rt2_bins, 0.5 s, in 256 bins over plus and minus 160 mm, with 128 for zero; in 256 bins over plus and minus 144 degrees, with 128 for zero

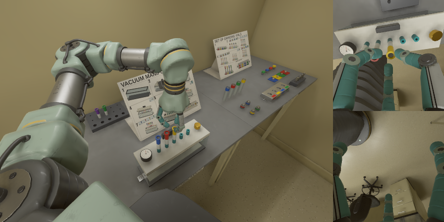R 334 -431 441, 0 0 -100, 14 -99 0, 142, tips 0 -84 145, 73 42 146, -72 42 146. L 396 232 222, 0 -1 -100, 100 2 0, 26, tips 0 21 147, 18 -11 147, -18 -11 146. Base. Head 35 42. Camera 94 47 611, 60 43 -68, 58 -82 0

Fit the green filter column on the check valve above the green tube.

0 128 129 128 128 128 128 0 128 128 128 128 128 128 128 128 128 88 209 113 128 128 128 208 128 128 128 128 128 128 128 128 128 128 128 128 128 128
